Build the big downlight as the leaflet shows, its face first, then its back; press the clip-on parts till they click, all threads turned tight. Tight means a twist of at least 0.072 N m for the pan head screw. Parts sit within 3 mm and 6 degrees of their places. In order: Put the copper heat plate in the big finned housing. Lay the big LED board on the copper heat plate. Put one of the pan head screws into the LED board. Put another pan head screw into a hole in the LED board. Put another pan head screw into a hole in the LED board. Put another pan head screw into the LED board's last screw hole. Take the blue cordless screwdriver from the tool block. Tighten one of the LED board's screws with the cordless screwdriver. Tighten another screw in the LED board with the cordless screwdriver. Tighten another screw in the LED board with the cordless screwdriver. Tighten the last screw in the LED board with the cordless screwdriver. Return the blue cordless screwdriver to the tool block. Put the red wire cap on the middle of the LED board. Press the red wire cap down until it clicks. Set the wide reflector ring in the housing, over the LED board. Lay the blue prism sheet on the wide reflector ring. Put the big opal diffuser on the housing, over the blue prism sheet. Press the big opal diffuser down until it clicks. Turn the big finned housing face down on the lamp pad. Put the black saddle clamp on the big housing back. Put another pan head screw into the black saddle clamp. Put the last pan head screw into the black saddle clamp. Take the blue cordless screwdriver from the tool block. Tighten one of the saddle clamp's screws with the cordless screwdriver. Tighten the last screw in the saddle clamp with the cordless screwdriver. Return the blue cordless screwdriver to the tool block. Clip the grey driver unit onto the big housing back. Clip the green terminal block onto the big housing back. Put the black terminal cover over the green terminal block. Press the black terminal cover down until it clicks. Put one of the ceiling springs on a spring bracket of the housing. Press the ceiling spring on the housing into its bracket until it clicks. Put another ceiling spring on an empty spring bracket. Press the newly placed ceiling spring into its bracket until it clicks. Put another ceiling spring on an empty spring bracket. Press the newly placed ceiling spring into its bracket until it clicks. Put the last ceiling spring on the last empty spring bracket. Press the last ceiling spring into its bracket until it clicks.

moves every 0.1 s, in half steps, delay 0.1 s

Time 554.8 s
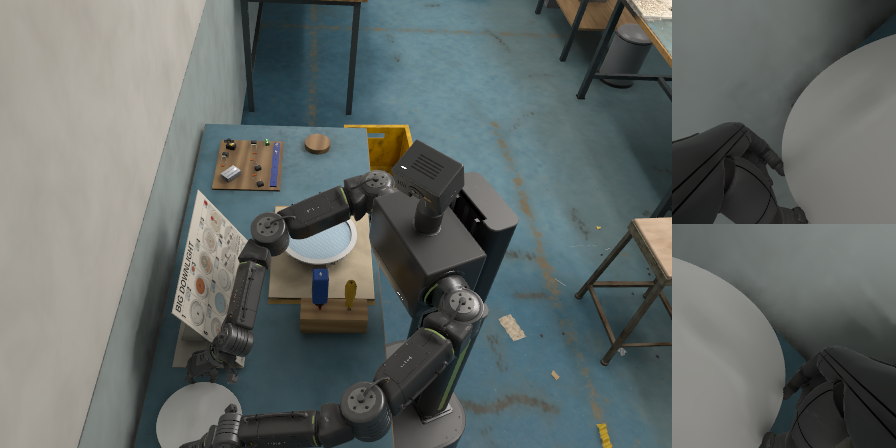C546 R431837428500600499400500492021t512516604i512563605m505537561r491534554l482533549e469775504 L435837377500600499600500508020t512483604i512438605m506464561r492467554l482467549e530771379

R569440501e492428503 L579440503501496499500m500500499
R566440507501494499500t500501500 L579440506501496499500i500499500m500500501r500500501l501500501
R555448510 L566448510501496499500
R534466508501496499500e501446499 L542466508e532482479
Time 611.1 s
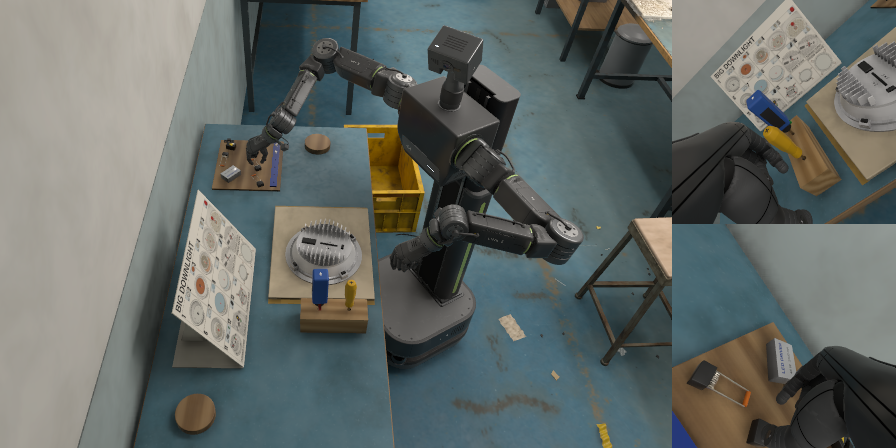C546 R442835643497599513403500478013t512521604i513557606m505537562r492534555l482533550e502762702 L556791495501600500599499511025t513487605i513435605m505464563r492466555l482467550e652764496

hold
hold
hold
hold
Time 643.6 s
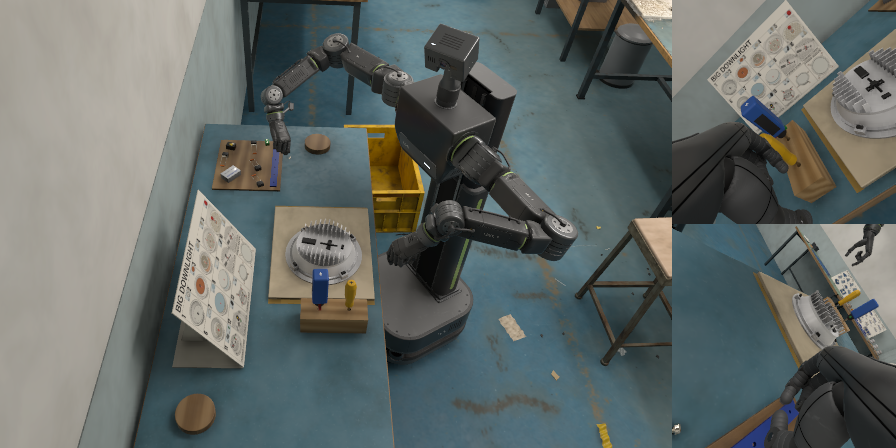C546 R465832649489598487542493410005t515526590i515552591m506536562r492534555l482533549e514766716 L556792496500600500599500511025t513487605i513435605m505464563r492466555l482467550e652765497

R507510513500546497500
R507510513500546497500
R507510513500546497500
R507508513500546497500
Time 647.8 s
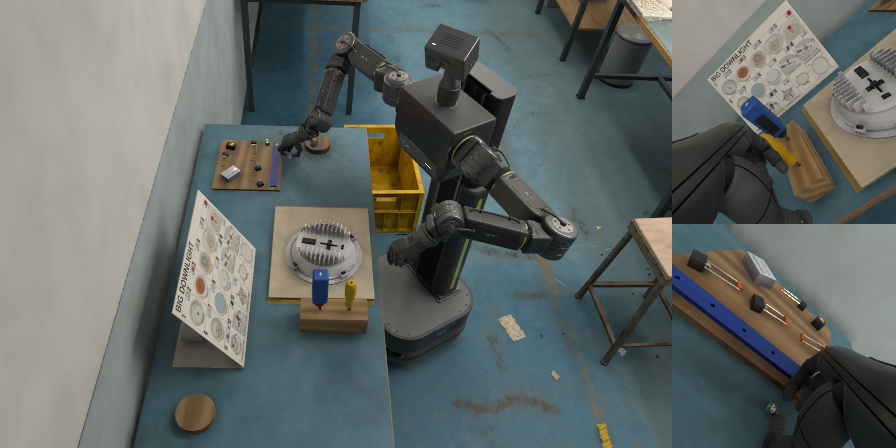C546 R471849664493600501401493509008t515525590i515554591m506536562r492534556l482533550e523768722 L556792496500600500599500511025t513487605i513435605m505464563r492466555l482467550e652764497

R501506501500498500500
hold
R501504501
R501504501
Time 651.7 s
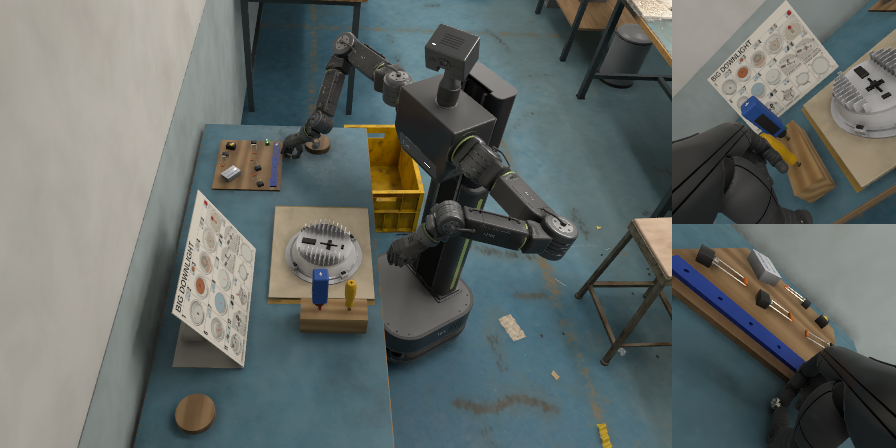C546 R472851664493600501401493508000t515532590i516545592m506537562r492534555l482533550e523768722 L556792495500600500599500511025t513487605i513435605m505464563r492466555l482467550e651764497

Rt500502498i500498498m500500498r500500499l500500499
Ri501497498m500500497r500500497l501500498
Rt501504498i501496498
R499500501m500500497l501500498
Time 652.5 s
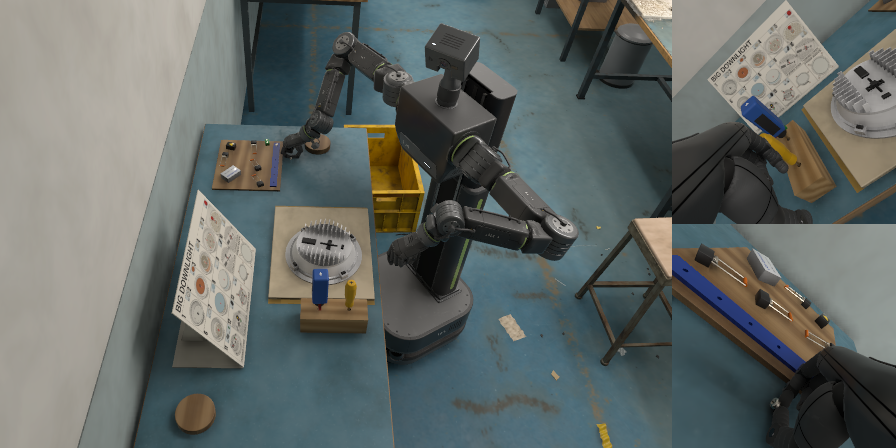C546 R472851664493600501401493508000t515532590i516544591m506537557r492534551l482533547e523768722 L556792496500600500599500511025t513487605i513435605m505464563r492466555l482467550e651764497

R499502501m500500498r500501498l500501498
hold
hold
R501500501
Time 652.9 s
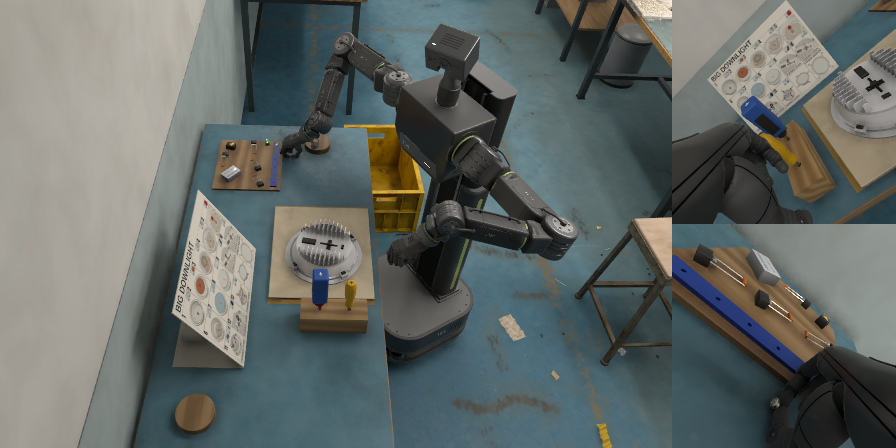C546 R471851664493600500401493508000t515532590i516544591m506537555r492535549l482534544e522768722 L556792496500600500599500511025t513487605i513435605m505464563r492466555l482467550e651764497

Rm500501499r500501499l500501499
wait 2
R501494501
R501490501
R501486501
R501484501
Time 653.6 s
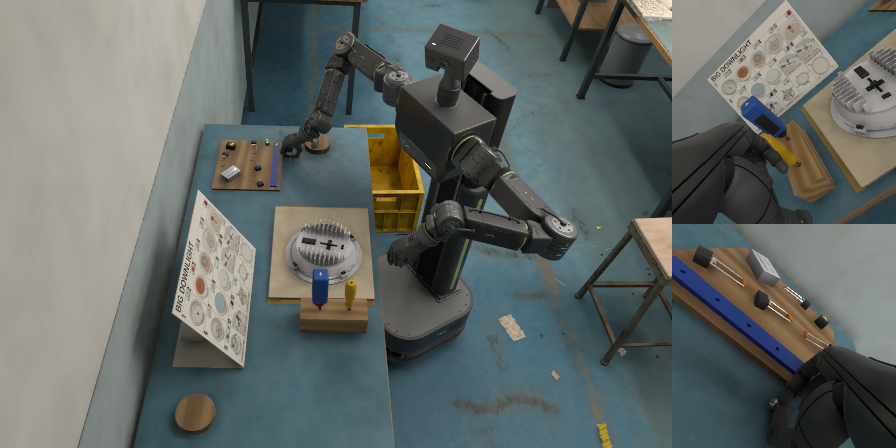C546 R471850665493600501401493508000t515532590i516544592m506538554r492535548l482535544e523768722 L556792496500600500599500511025t513487605i513435605m505464563r492466555l482467550e652764497

R501482501
R501484499
R500488500
hold
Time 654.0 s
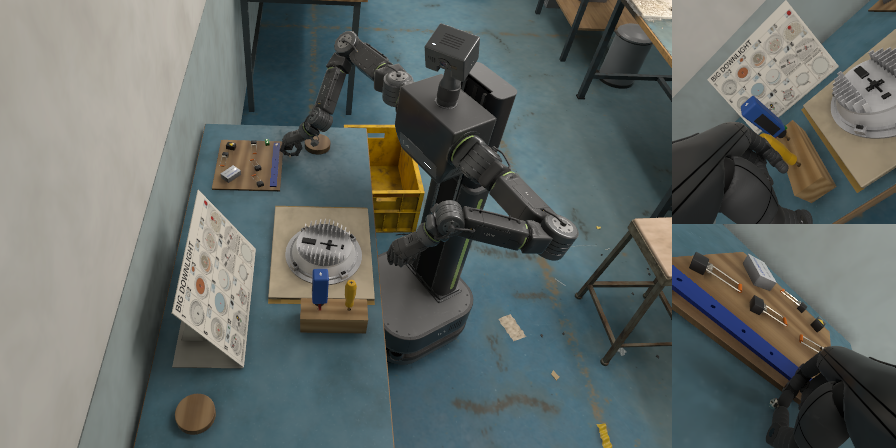C546 R471847664493600500401493508000t515532590i516544592m506538554r492535548l482535544e525768723 L556792496500600500599500511025t513487605i513435605m505464563r492466555l482467550e652764497

hold
hold
R504494496501486501500
R506490489501470501500
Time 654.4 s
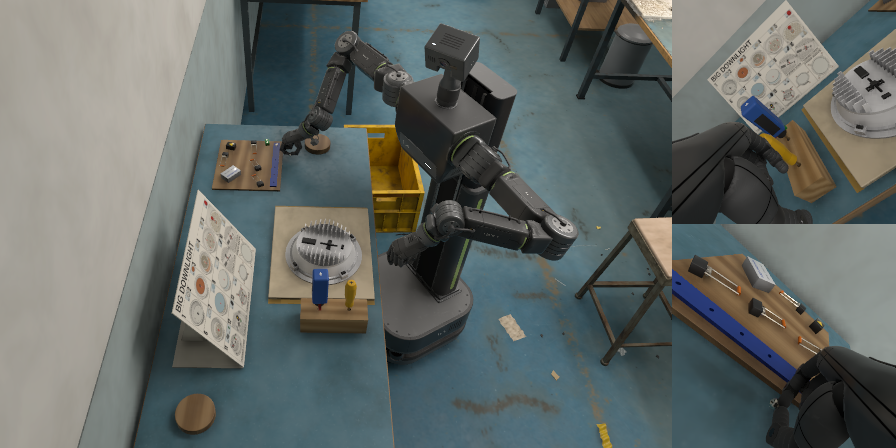C546 R471847664493600501400493506000t515532590i516544592m506538554r492535548l482535544e525767723 L556792496500600500599500511025t513487605i513435605m505464563r492466555l482467550e652764497

R510488476500456500500
R511486466500452500500
R514488458500452500500
R515490453499452501500
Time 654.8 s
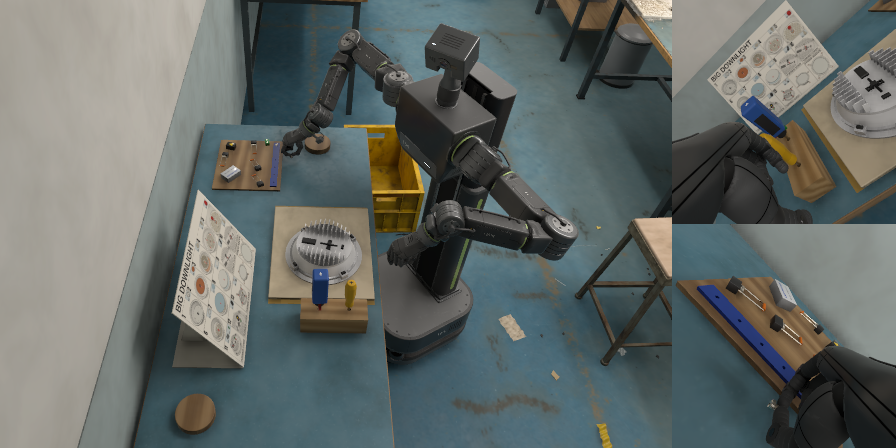C546 R473845659493600500402493480000t515532590i516544591m506538554r492535548l482535544e528767725 L556792496500600500599500511025t513487605i513435605m505464563r492466555l482467550e651764497

R515492450497450500500
R515492450499450499500
R515492450500450500500
R517494452500452500500
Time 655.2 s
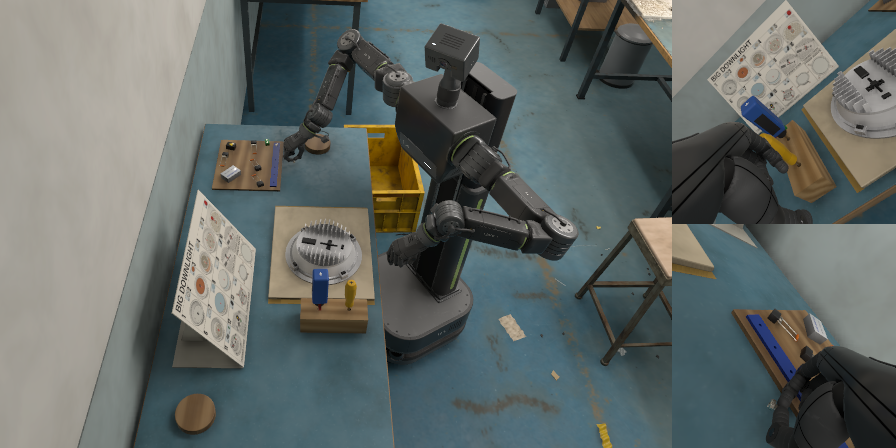C546 R475844651494600498412493453000t515532590i516544591m506538554r492535548l482535544e526766724 L556792496500600500599500511025t513487605i513435605m505464563r492466555l482467550e651764497

R517496452499452501500
R515496450497452500500
R514496452499452499500
R514496452499452499500
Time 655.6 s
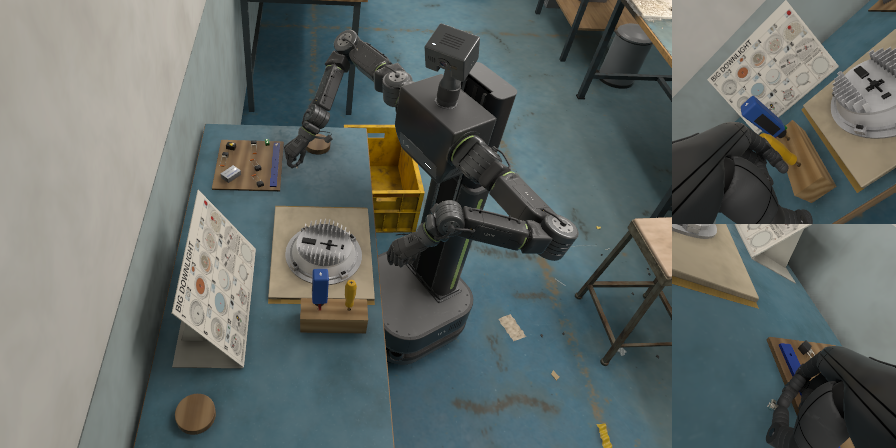C546 R478843642495600496429493430000t515532590i516544591m506538554r492535548l482535544e523766722 L556792496500600500599500511025t513487605i513435605m505464563r492466555l482467550e652764497

R515496450500450500500
R515496450500450500500
R515496450500450500500
R515496450499452501500
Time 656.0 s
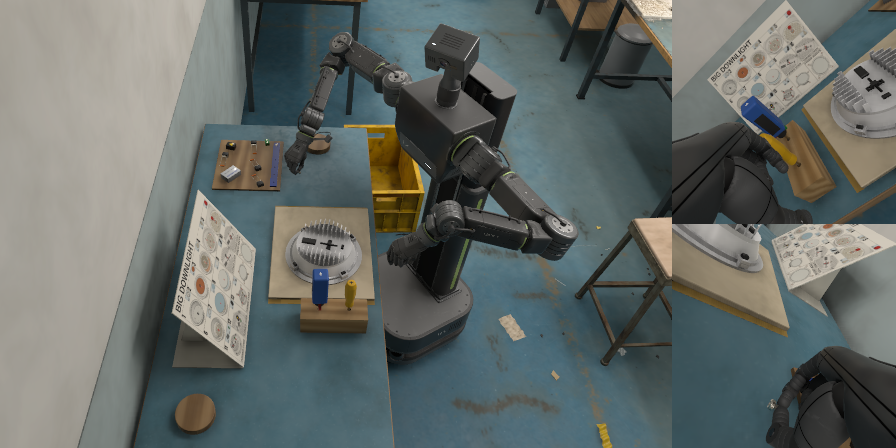C546 R480843634497600495452494413000t515532590i516544591m506538554r492535548l482535544e517767718 L556792496500600500599500511025t513487605i513435605m505464563r492466555l482467550e652764497

R515498450499452501500
R515498450500452500500
R515498450500450500500
R515498450499450499500
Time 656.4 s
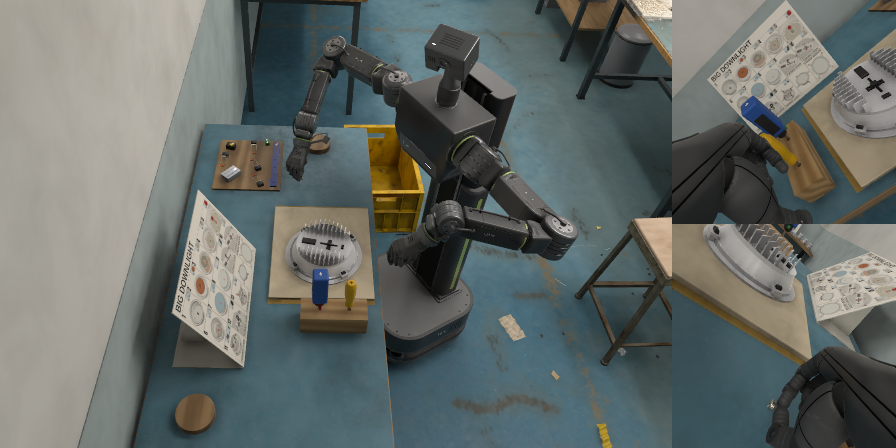C546 R482843625498600494478494403000t515532590i516544591m506538554r492535548l482535544e511769713 L556792496500600500599500511025t513487605i513435605m505464563r492466555l482467550e652764497

R515498450499450499500
R515498450500450500500
R517498449500452500500
R517500449499452501500
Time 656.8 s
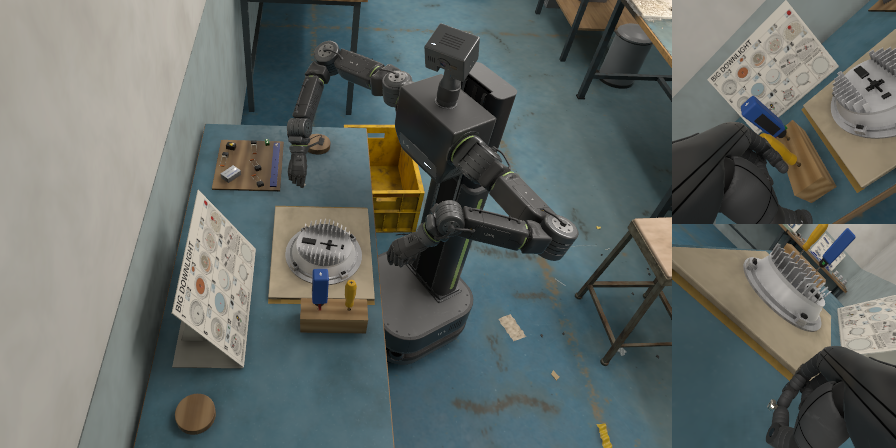C546 R485843617500600494507494400000t515532590i516544591m506538554r492535548l482535544e504770706 L556792496500600500599500511025t513487605i513435605m505464563r492466555l482467550e652764497

R517500449499452499500e457508444
R515500450499450499500
R515500450500450500500
R515502450499452501500
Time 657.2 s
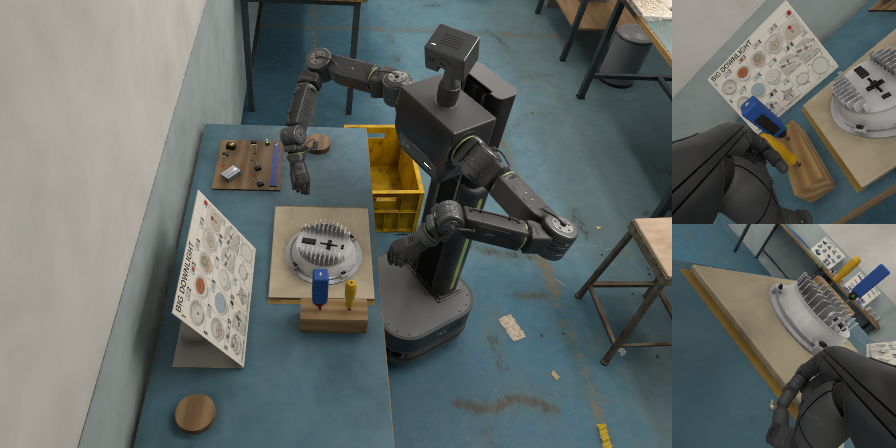C546 R487843608503600494535493406000t515532590i516544591m506538554r492535548l482535544e497772696 L556792495500600500599500511025t513487605i513435605m505464563r492466555l482467550e652764497

R515502450499452501500
R515502450500452500500
R515504450500452500500
R515504450500452500500
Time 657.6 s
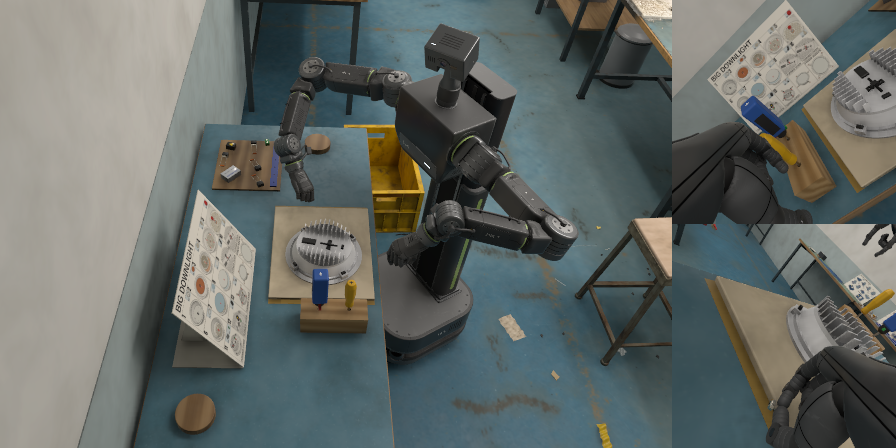C546 R490844599504600495560493420000t515532590i516544591m506538554r492535548l482535544e491775685 L556792495500600500599500511025t513487605i513435605m505464563r492466555l482467550e652764497

R514506455500452500500e476512422
R513506459500452500500
R510508470500452500500
R507510482500454500500
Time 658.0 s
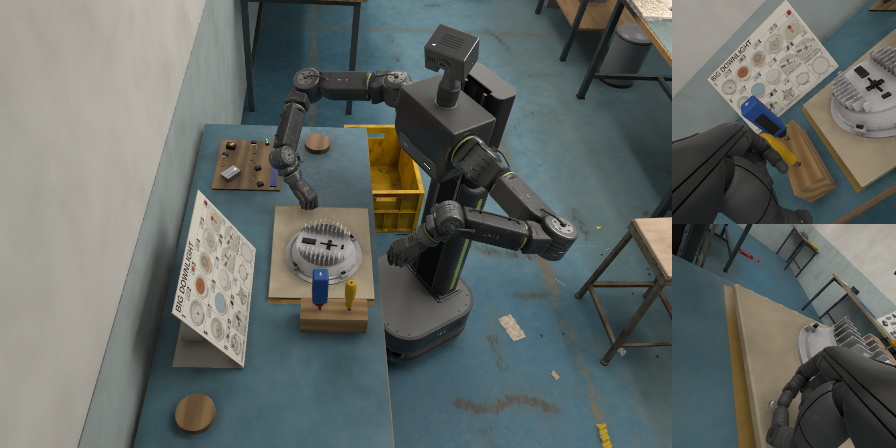C546 R492845592506600496580493440000t515532590i516544591m506538554r492535548l482535544e488778672 L556792495500600500599500511025t513487605i513435605m505464563r492466555l482467550e652764497

R504510490499468501500
R503510497500482503500
R501510501
R501508504
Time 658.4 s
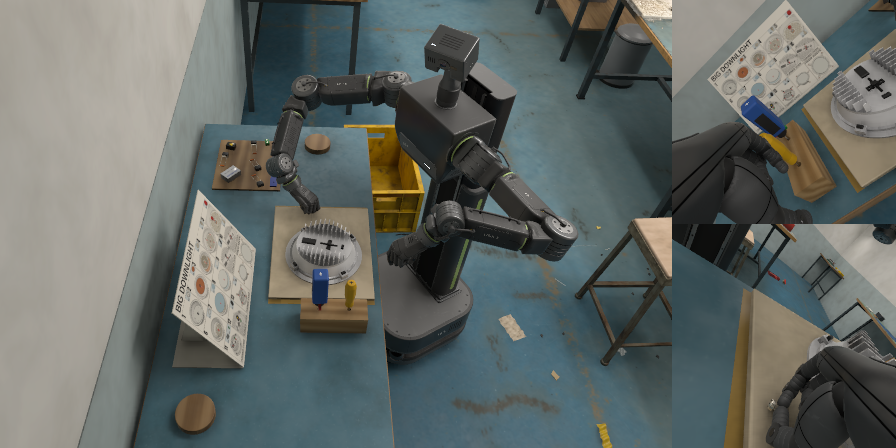C546 R492847591505600497588494452000t515532590i516544591m506538554r492535548l482535544e487779667 L556792495500600500599500511025t513487605i513435605m505464563r492466555l482467550e652765497

R500506503500500500500
R500506503
hold
Rt500503499
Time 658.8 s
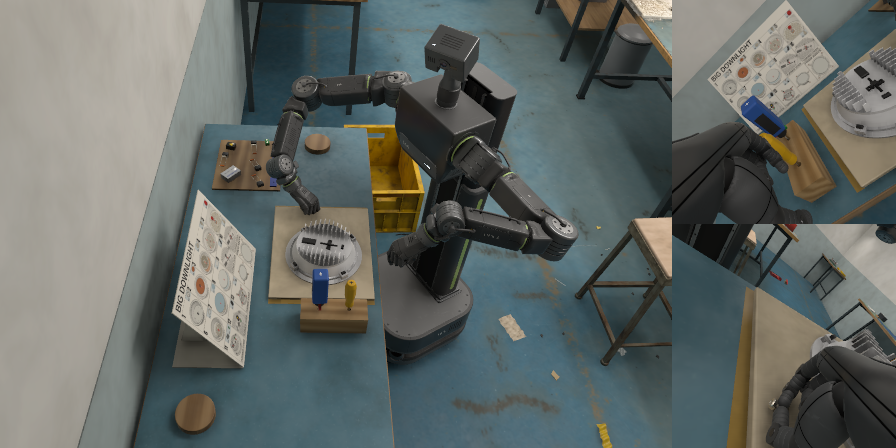C546 R492848591506600497588494452000t515532590i516544591m506538554r492535548l482535544e487780667 L556792495500600500599500511025t513487605i513435605m505464563r492466555l482467550e652764497

Rt500501500i500499500
Rt500499500i500501500
hold
Rt500498500i500502500
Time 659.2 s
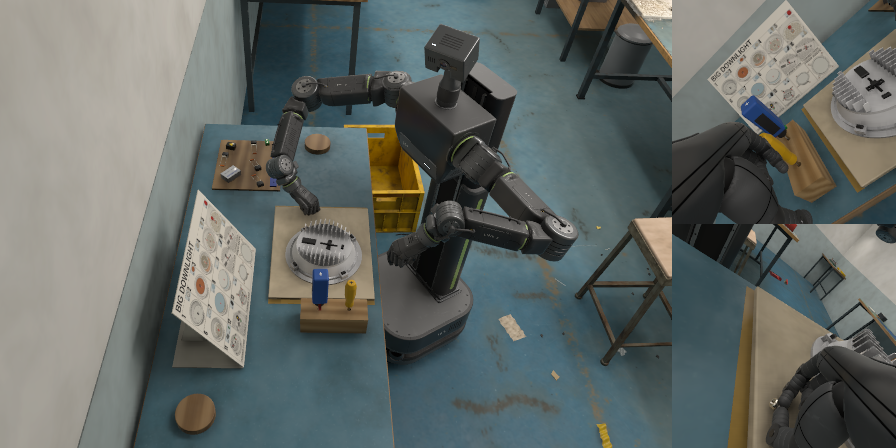C546 R492848591506600497588494452000t515531590i516544591m506538554r492535548l482535544e487780667 L556792495500600500599500511025t513487605i513435605m505464563r492466555l482467550e652764497

Rt500497500i499503500
Rt500493500i499508500m500500501r500500501l500500501
Rt500491501i499508500m500499504r500500503l500498502
Rt500491501m500500505r500499503l500499502
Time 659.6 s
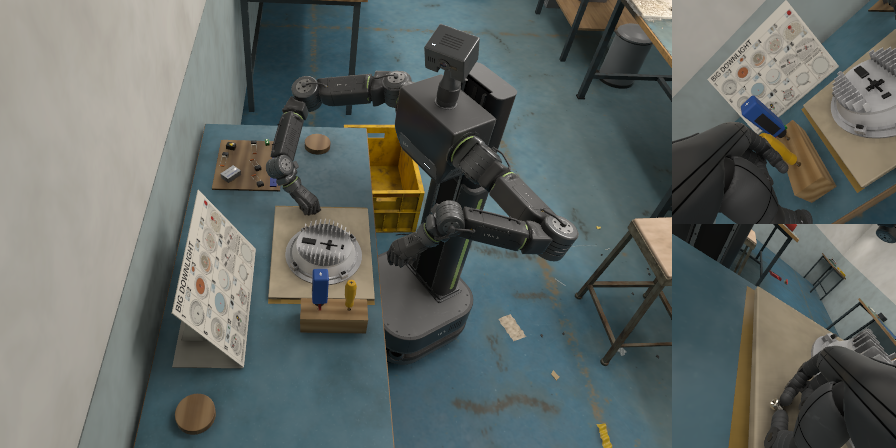C546 R492848591506600497588494452006t515526590i515551591m506537555r492535549l482535544e487780667 L556792495500600500599500511025t513487605i513435605m505464563r492466555l482467550e652764497

Rt500493501m500500505l501498503
Rm500500504r500500502
Rm500499503r500500502l501499503
Rt500499500
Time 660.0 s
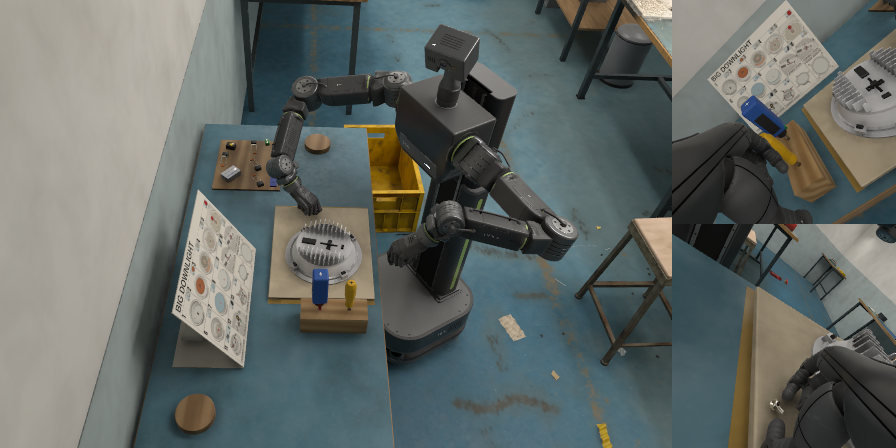C546 R492848591505600497588494452012t515521590i515554591m506537562r492535553l483532548e487780667 L556792495500600500599500511025t513487605i513435605m505464563r492466555l482467550e652764497

Rr500500502
Rm500500501l500500501
R501496501t499500500l500500501
R501492501t499501500r500499501
R501486501t500501501
R501482501t500503501
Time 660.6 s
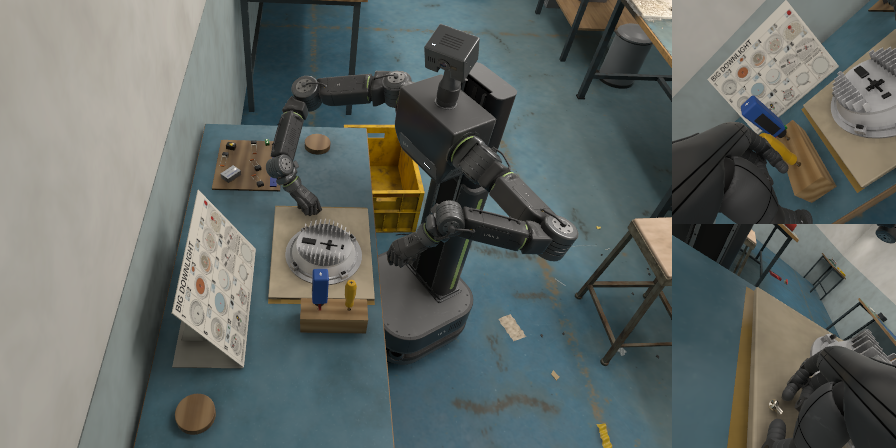C546 R492847591505600497588494452011t514522590i515554591m506536562r492534555l482532550e487779667 L556792495500600500599500511025t513487605i513435605m505464563r492466555l482467550e652764497

R501484501t501503500
Rt500503500
hold
hold
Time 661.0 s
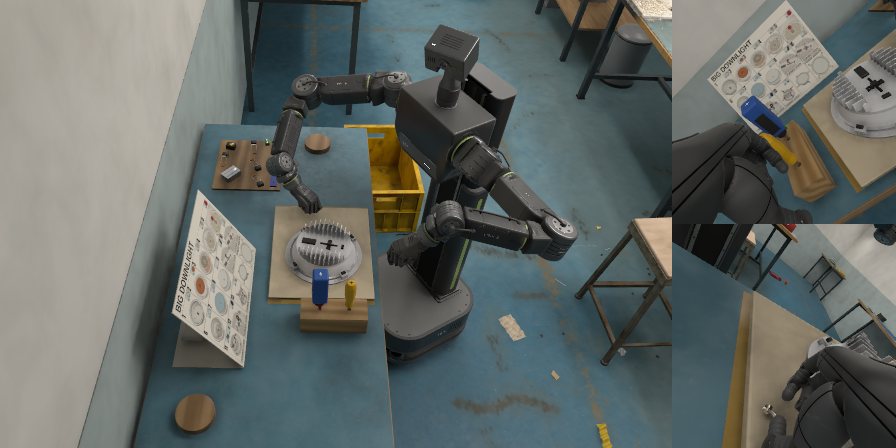C546 R492845591506600497588494452008t514525590i515554591m506536562r492534555l482532550e487779668 L556792495500600500599500511025t513487605i513435605m505464563r492466555l482467550e652764497

hold
R500496503e499492496 L501494501
R500484503e499480496 L501484501e499482499
R501468501e499466496 L501466501e499466499
R501450501e499454499 L501450504e499452499
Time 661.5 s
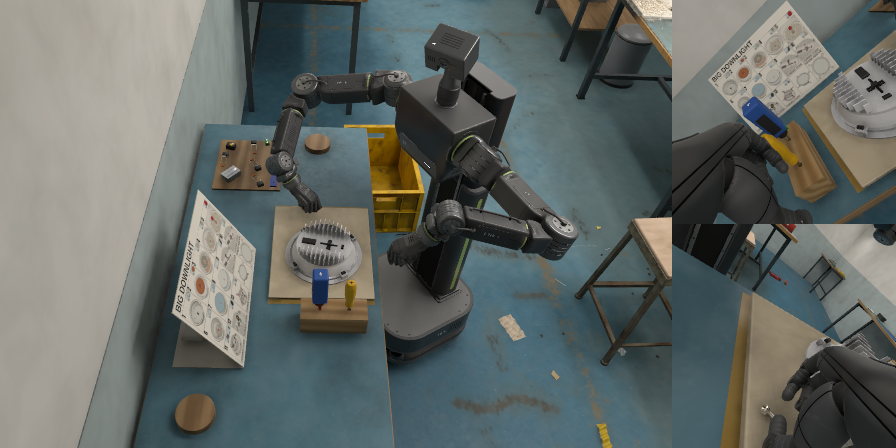C546 R492843591506600497588494452008t514525590i515554591m506536562r492534555l482532550e487776667 L556790495500600500599500511025t513487605i513435605m505464563r492466555l482467550e652762497

R503438503e500448500 L501438504e496446499
R501440504e500448500 L501440504e496446499
R501442501e500448500 L501440501e496446499
R501448501e500450497 L501446501e499446499
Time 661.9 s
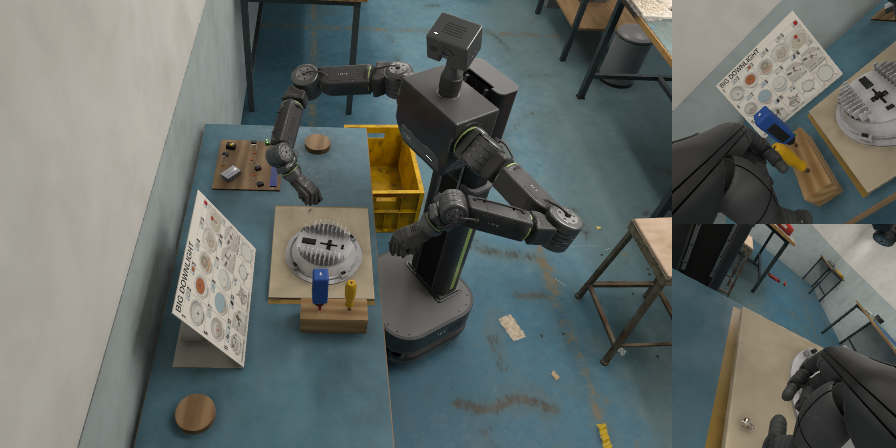C546 R492833591505600497588494452008t514525590i515554591m506536562r492534555l482532550e487767668 L556780495500600500599500511025t513487605i513435605m505464563r492466555l482467550e651753497

R501448501e500448497 L501448501e499446499
R501448501e500448497 L501448501e499446499
R500448503e500448497 L501446504e499446499
R500454503e500450494 L501452504e500446500
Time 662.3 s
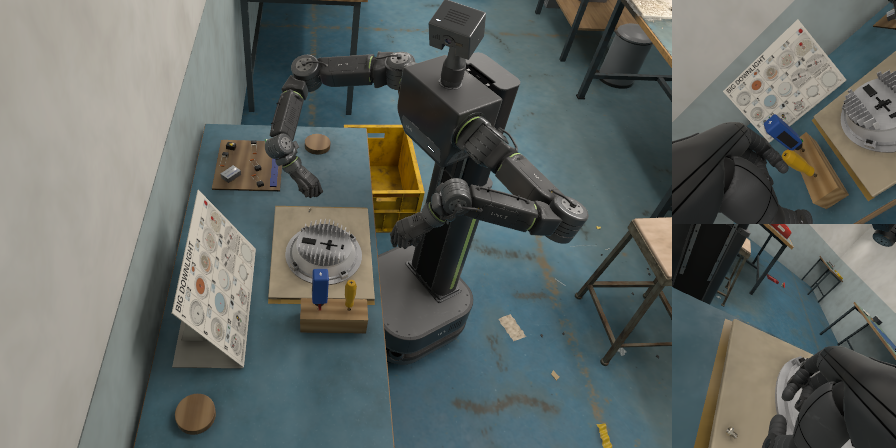C546 R492824591505600497588494452008t514525590i515554591m506536562r492534555l482532550e487758668 L556771495500600500599500511025t513487605i513435605m505464563r492466555l482467550e651745497

R500468503e500462494 L501468504e500456500
L501484501
hold
R501496501
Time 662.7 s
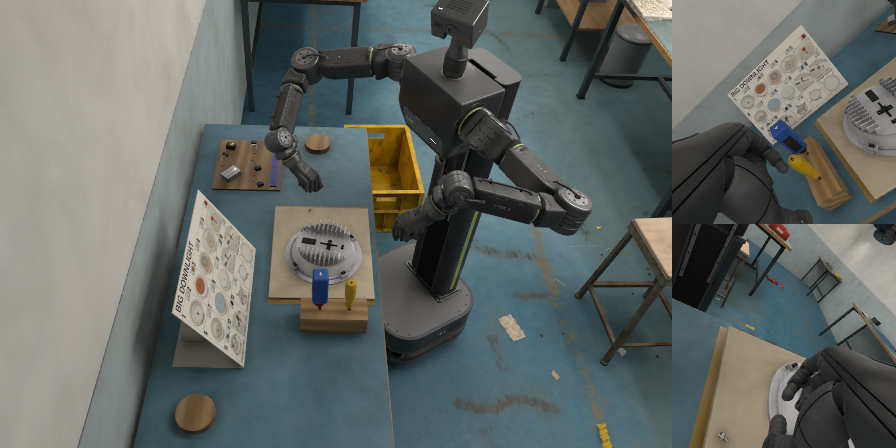C546 R492820591506600497588494452008t514525590i515554591m506536562r492534555l482532550e487753667 L556767495500600500599500511025t513487605i513435605m505464563r492466555l482467550e652739497

hold
hold
hold
R501498501500514497500t500501500i499499500
R501496501501530496500t500501499i500498499m500500499
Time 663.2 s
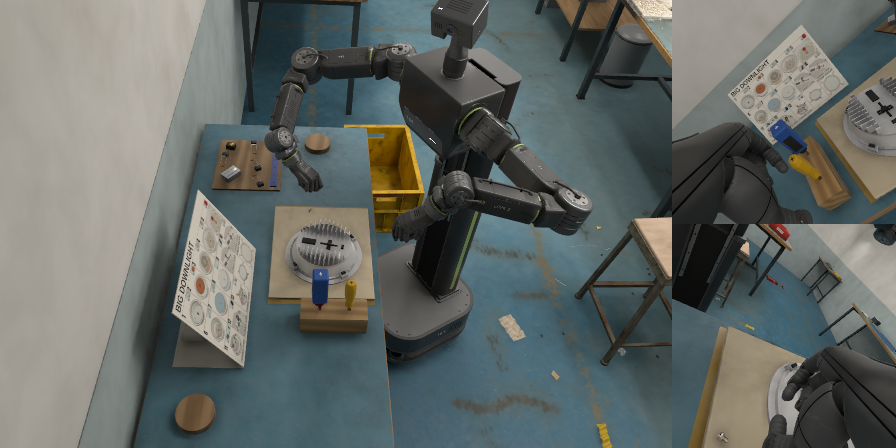C546 R492820591506600497587494452008t514525590i515554591m506536562r492534555l482532550e487753668 L556767495500600500599500511025t513487605i513435605m505464563r492466555l482467550e652739497

R500496503501542496500t500501500i500499500m499500500
R500498503503546497500t500501500i500498500
R500500503504546496500t501503499i501497499m500500498r500500498l500501499
R500502503504546496500t500500501i500500501m500500501r500500501l500500501
